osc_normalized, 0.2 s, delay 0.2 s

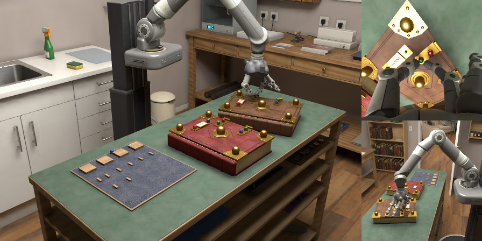R 599 122 971, 0 0 -100, 62 78 0, 9, tips 0 -17 175, 30 116 164, 0 15 177, -30 120 161. Base. Camera 1201 -1556 1616, -48 77 -42, 85 53 0

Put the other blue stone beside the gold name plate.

[-0.097, -0.225, 0.085, -0.001, -0.005, 0.037, 0.69, 0.000, 0.000, 0.000, 0.000, 0.000, 0.000, 0.000, 0.000, 0.000, 0.000, -0.008, 0.008, 0.000, 0.000, 0.000]
